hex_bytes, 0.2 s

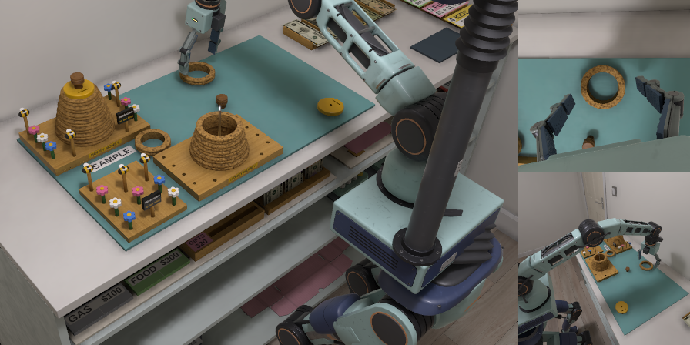R -115 958 1511, -14 99 8, 53 1 85, 121. Base. Camera 1021, 3 67 74, 100 -5 0

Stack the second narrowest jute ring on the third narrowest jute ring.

81481280C8008008001E9800800800
